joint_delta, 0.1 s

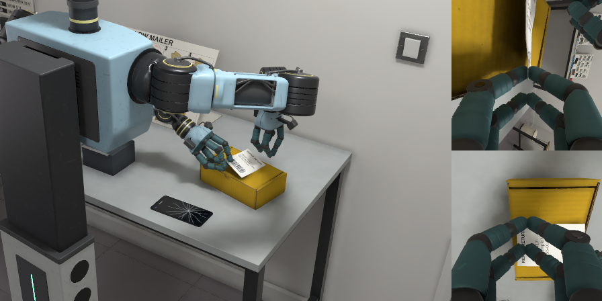R joints 81 44 -100 88 -96 73 52, 509 -221 131, 0 0 -100, -99 12 0, 0, tips 19 -6 130, 19 7 130, -19 5 130, -19 -9 130. L joints 44 22 -84 89 -100 22 -37, 414 -142 101, 13 -86 -50, 7 -49 87, 0, tips 19 7 130, 19 -5 131, -19 -6 131, -19 6 131. Torso joints 791. Base. Camera -812 -961 986, 72 48 -50, 58 -82 5

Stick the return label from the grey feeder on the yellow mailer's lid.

R496483499492497497509500t500501499i500496499m500497499r500503499 L501499500500500501500500t500492497i500510495m500513494r500487493 B500500500
